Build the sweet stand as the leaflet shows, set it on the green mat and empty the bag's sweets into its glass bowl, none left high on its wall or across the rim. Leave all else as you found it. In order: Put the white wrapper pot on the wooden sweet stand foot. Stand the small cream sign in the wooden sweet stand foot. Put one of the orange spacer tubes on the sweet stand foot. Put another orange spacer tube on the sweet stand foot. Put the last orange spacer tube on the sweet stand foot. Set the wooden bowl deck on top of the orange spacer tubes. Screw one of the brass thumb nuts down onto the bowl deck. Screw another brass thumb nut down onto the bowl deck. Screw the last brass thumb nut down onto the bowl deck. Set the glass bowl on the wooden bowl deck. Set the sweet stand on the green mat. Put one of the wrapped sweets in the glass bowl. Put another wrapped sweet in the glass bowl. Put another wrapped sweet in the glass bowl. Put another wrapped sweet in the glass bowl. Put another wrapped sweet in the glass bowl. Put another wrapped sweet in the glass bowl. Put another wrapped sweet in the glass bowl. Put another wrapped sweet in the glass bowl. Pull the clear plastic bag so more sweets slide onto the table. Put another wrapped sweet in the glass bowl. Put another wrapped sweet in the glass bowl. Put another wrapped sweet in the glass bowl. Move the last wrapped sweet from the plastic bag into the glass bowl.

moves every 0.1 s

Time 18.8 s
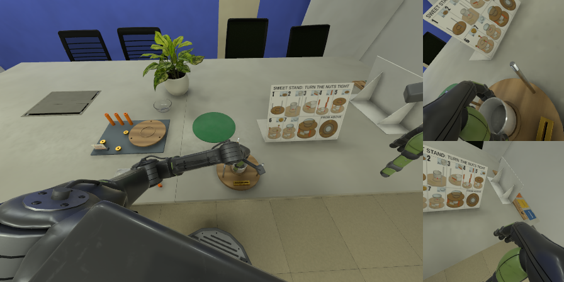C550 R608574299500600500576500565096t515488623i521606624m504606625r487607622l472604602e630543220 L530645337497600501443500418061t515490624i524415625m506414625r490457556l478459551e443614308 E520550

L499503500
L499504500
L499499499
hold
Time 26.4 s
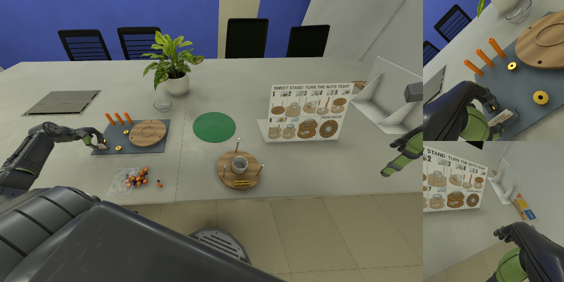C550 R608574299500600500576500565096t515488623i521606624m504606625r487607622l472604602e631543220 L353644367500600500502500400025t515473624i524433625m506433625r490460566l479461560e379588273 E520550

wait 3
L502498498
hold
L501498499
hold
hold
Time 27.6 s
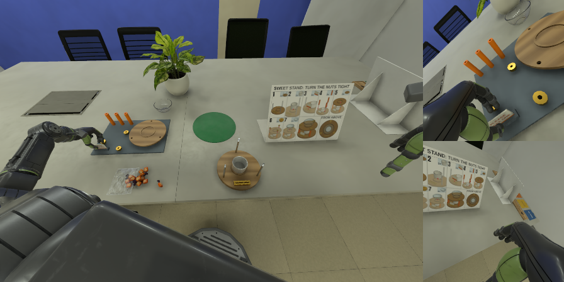C550 R608574299500600500576500565096t515488623i521606624m504606625r487607622l472604602e631543220 L353644366500600500502500400026t515474624i524433625m506433625r490460567l479461560e381591273 E520550

Le515522506
L501499500e516521508
L502499500e514516508
hold
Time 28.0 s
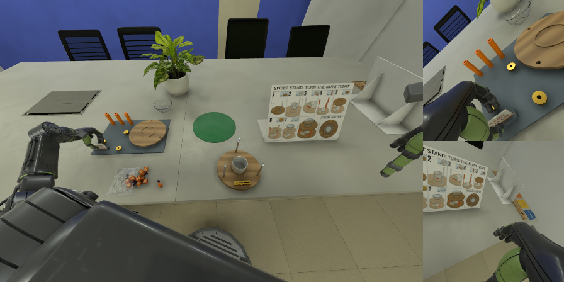C550 R608574299500600500576500565096t515488623i521606624m504606625r487607622l472604602e631543220 L353644366500600500502500400026t515474624i524433625m506433625r490460567l479461560e387600276 E520550

hold
hold
hold
Lt500496500i500503500m500504500
hold
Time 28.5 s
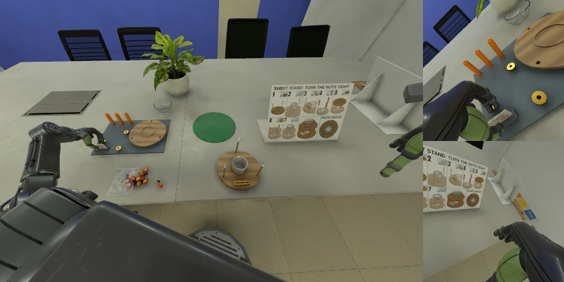C550 R608574299500600500576500565096t515488623i521606624m504606625r487607622l472604602e631543220 L353644366500600500502500400023t515472624i524434625m506434625r490460567l479461560e387600276 E520550

Li500503500m500504500
Lt500497500i500503500m500504500
Lt500497500i500503500m500504500
Li500503500m500504500
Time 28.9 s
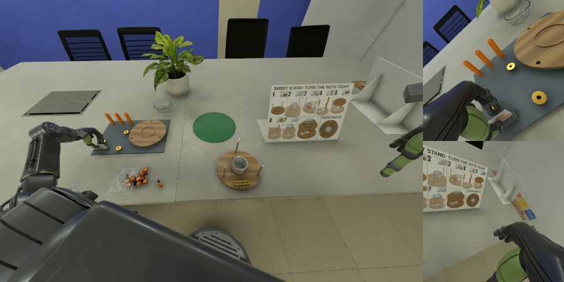C550 R608574299500600500576500565096t515488623i521606624m504606625r487607622l472604602e631543220 L353644366500600500502500400014t515468624i524438625m506439625r490460567l479461560e387600276 E520550

Lt500497500i500504500m500504500
Lt500497500m500504500
Lt500497500i500504500m500504500
Lt500497500i500504500m500505500
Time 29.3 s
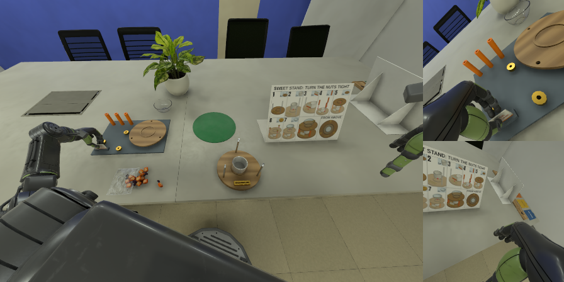C550 R608574299500600500576500565096t515488623i521606624m504606625r487607622l472604602e631543220 L353644366500600500502500400007t515465624i524442625m506444625r490460567l479461560e387600276 E520550

Lt500497500i500504500m500505500
Lt500497500i500504500m500505500
Lt500502500i500504500
Li500504500m500499500
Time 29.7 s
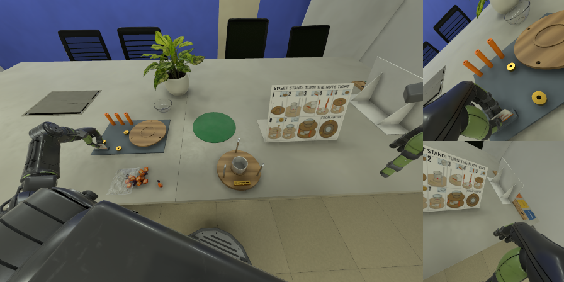C550 R608574299500600500576500565096t515488623i521606624m504606625r487607622l472604602e631543220 L353644366500600500502500400002t515464624i524447625m506448626r490460567l479461560e387600276 E520550

Lt500497499i499500500m500501499r500500499
Lt501490498i499502499m500504498r500500498l500500498
Lt501483495i498504497m499508496r500500497l501500497
Lt501484495i499507497m499509496r500500497
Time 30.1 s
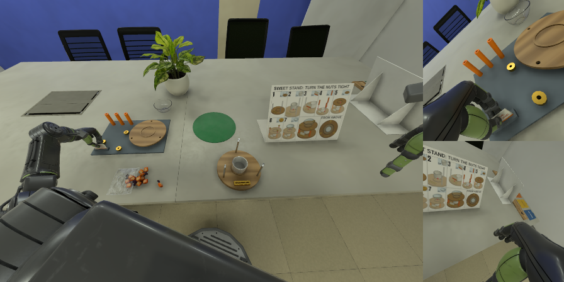C550 R608574299500600500576500565096t515488623i521606624m504606625r487607622l472604602e631543220 L353644366500600500502500400000t515461624i523447625m506448625r490460564l479461558e387600276 E520550

L500493499t501485494r500500497l501499497
L500484499m500509495r500500497
L501474500500502500500r500500497l501500498
L501468500500505500500m499509495r500500497l500500498
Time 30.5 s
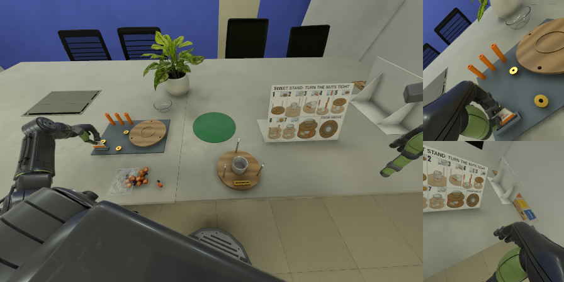C550 R608574299500600500576500565096t515488623i521606624m504606625r487607622l472604602e631543220 L353637366500600500500500400000t516461624i524448625m507449625r490460561l479460555e386598276 E520550

L504460497500510500500
L511452491500515500500r500499497l500500498
L524450484500519500500
L538457474500522499500l500499498
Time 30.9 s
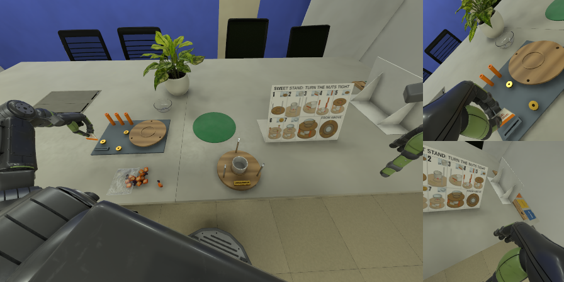C550 R608574299500600500576500565096t515488623i521606624m504606625r487607622l472604602e631543220 L360618362499600501476500403000t515461624i524447625m506449625r491459558l479460553e382593274 E520550

L548468468500524499500
L553475466500525499500r499499499
L556480466499526499500
L557485467499527499500l500499499
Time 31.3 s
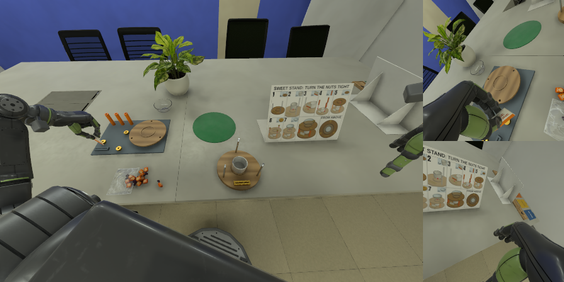C550 R608574299500600500576500565096t515488623i521606624m504606625r487607622l472604602e631543220 L380609349499600501447500415000t515461624i524447625m506449625r490459557l478459552e383597267 E520550

L559488469499529499500r500499499e499502487
L560490471499529499500e495496488
L562492472499529499500e500501497
L563493473499530499500e504505506
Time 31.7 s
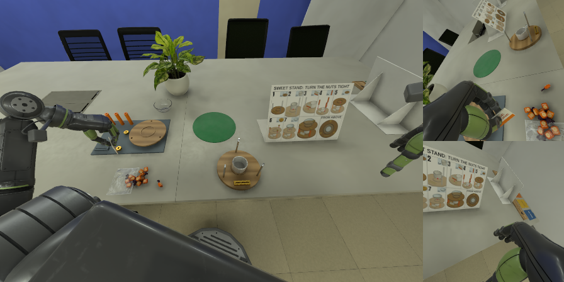C550 R608574299500600500576500565096t515488623i521606624m504606625r487607622l472604602e631543220 L405604336499600501416499445000t515461624i524447625m506449625r490458556l478458551e383598264 E520550

L565494476500531498500e502501510
L566496478500531498500
L566497479499531499500
L567498481499531499500
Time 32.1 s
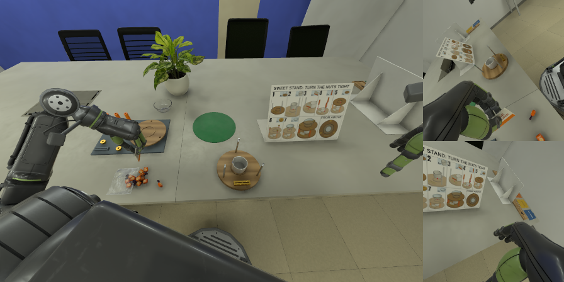C550 R608574299500600500576500565096t515488623i521606624m504606625r487607622l472604602e631543220 L436603325498600500400498494000t515461624i524447625m506449625r490458556l478458551e382595270 E520550

L560499485500528498500
L549500488500522498500
L541501490500518498500
L539501492500517498500
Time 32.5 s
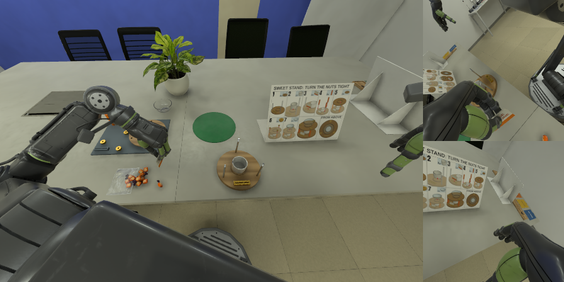C550 R608574299500600500576500565096t515488623i521606624m504606625r487607622l472604602e631543220 L454604321498600500403498523000t515461624i524447625m506449625r490458556l478458551e381585284 E520550

L537501493500516498500e513493534
L535501494500515498500e528520534
L535501494500515498500e539532534
L538501494500517499500e544529535
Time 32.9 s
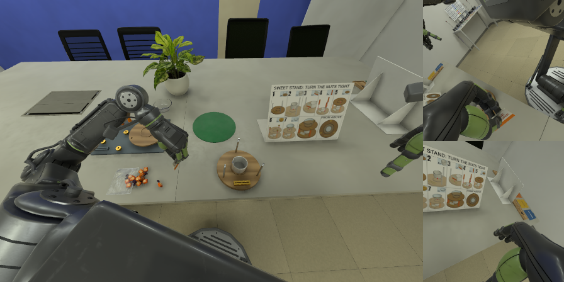C550 R608574299500600500576500565096t515488623i521606624m504606625r487607622l472604602e631543220 L471604318500600500412500547000t515461624i524447625m506449625r490458556l478458551e391589299 E520550

L549503494500521499500
L560505493500525499500e567516544
L566507493500528499500e569503543
L566508495501527499500e567492538
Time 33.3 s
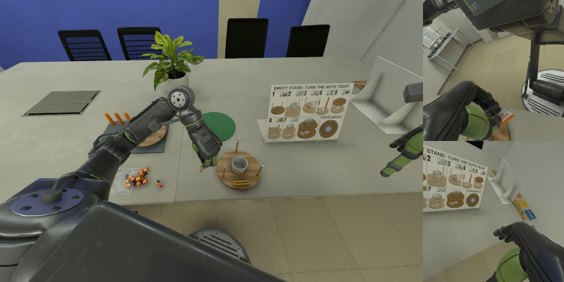C550 R608574299500600500576500565096t515488623i521606624m504606625r487607622l472604602e630543220 L496608316500600500436500577000t515461624i524447625m506449625r490458556l478458551e418596316 E520550

L566511497501526499500e570491530
L564514498500526499500e570488522
L562520500500525499500e569489513
L557526501501523498500
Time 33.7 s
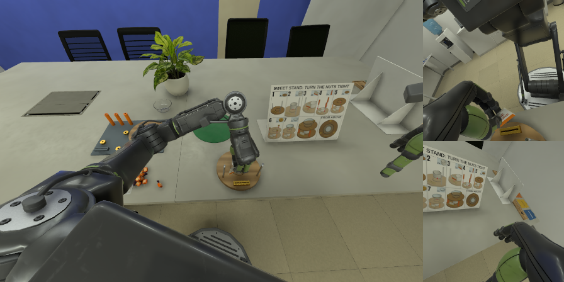C550 R608574299500600500576500565096t515488623i521606624m504606625r487607622l472604602e630543220 L520614316499600500465500594000t515461624i524447625m506449625r490458556l478458551e448591327 E520550

L539537500500520498500e547499497
L519543500500517498500e524496499
L505540501500512498500e510495501
L499529500500508499500e506500499
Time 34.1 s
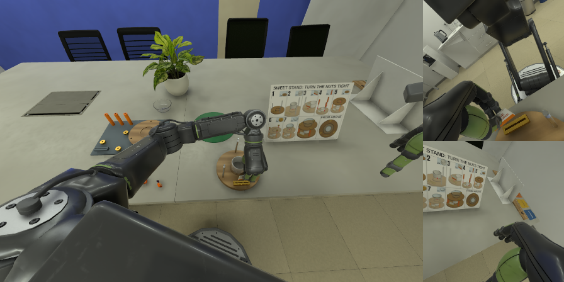C550 R608574299500600500576500565096t515488623i521606624m504606625r487607622l472604602e630543220 L531632316499600500492500600000t515461624i524447625m506449625r490458556l478458551e461589326 E520550

L498515500500504499500
L499505499
hold
hold
hold
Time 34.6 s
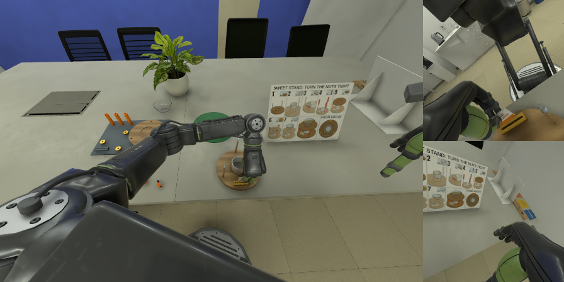C550 R608574299500600500576500565096t515488623i521606624m504606625r487607622l472604602e630543220 L531635316500600500494500600000t515461624i524447625m506449625r490458556l478458551e462590326 E520550

hold
L498499500
L497500500
hold
hold
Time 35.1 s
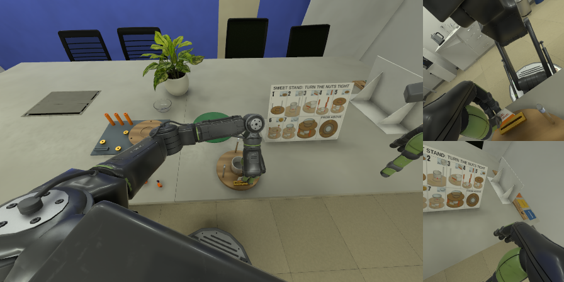C550 R608574299500600500576500565096t515488623i521606624m504606625r487607622l472604602e630543220 L531635316500600500494500600000t515461624i524447625m506449625r490458556l478458551e462590326 E520550

hold
L496501500498506500500
L494504501495510500500e508496500
L495503501496507500500e506495501
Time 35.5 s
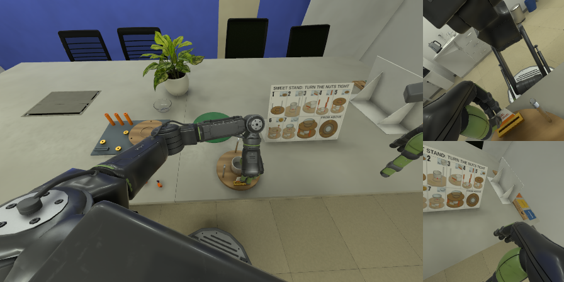C550 R608574299500600500576500565096t515488623i521606624m504606625r487607622l472604602e630543220 L530636317500600495502505600000t515461624i524447625m506449625r490458556l478458551e463590326 E520550

Lt500486495i498507497r500499499
hold
L499498499500500500500
L499499500
L499501500
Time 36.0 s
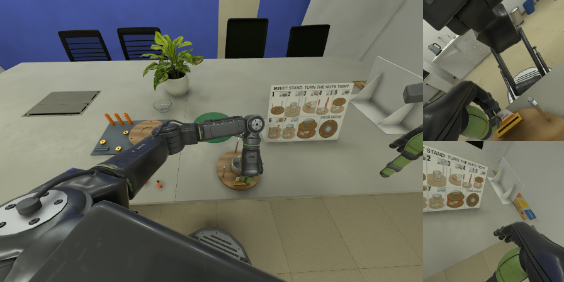C550 R608574299500600500576500565096t515488623i521606624m504606625r487607622l472604602e630543220 L529637317500600495503505600000t515461624i523448625m506449625r490457556l478458551e463589326 E520550

L499504500
L499505499
L499505499
L499505499
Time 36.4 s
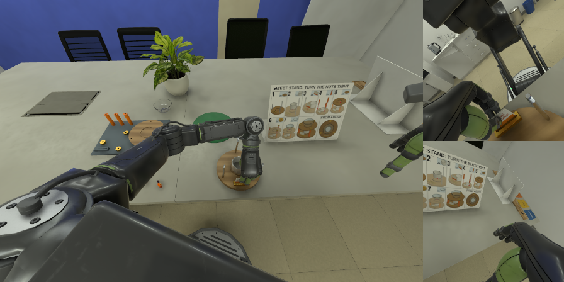C550 R608574299500600500576500565096t515488623i521606624m504606625r487607622l472604602e630543220 L530639317500600495503505600000t515461624i523448625m506449625r490457556l478458551e464590326 E520550

L499505499
L499504499
L499504499
L499505500
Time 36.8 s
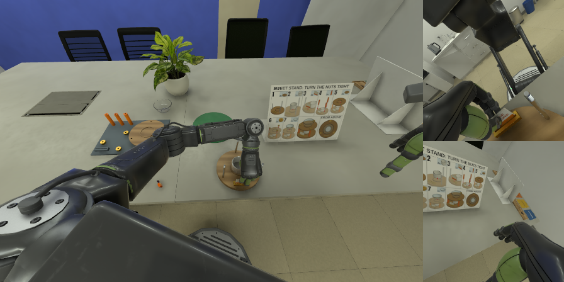C550 R608574299500600500576500565096t515488623i521606624m504606625r487607622l472604602e630543220 L530640317500600495503505600000t515461624i523448624m506449625r490457556l478458551e464591325 E520550

L499499500
hold
hold
hold
hold
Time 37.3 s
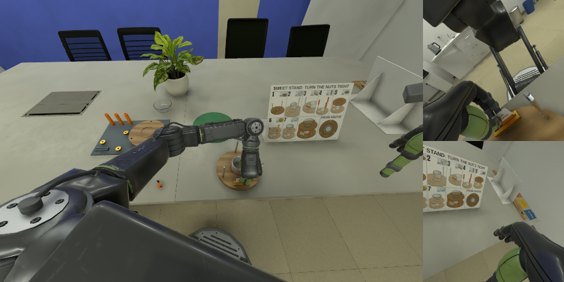C550 R608575299500600500576500565096t515488623i521606624m504606625r487607622l472604602e630543220 L530640317500600495503505600000t515461624i523448624m506449625r490457556l478458551e464591325 E520550

hold
L499495499
L499491499499499500500
L499489500
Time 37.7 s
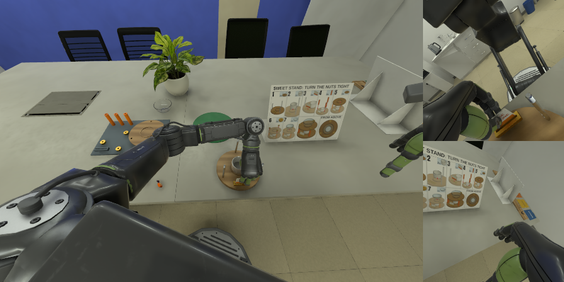C550 R608574299500600500576500565096t515488623i521606624m504606625r487607622l472604602e630543220 L530639317500600494503506600000t515461624i523448624m506449625r490457556l478458551e464591325 E520550

L498491500
L498494499
hold
hold
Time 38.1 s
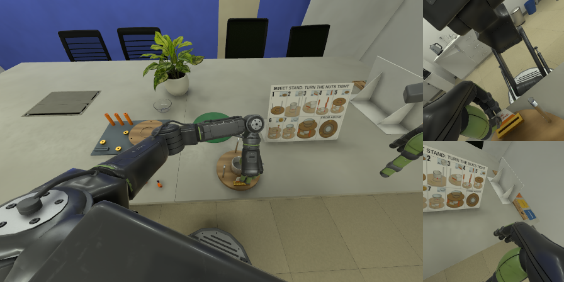C550 R608574299500600500576500565096t515488623i521606624m504606625r487607622l472604602e630543220 L530636317500600494502506600000t515461624i523448624m506449625r490457556l478458551e463590326 E520550

hold
L499500500
L499502500500500499500
L499503499
L499504499501500500500
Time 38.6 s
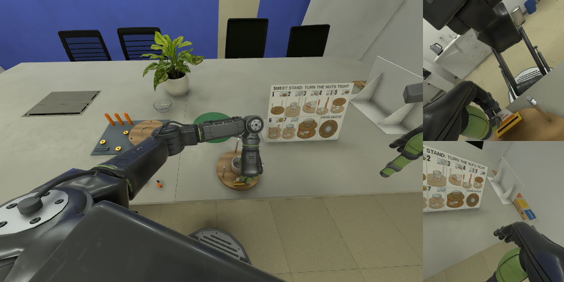C550 R608574299500600500576500565096t515488623i521606624m504606625r487607622l472604602e630543220 L530638317500600494502506600000t515461624i523448624m506449625r490457556l478458551e463590326 E520550

L499504499501500500500
L499504499
L499504500
L499504500
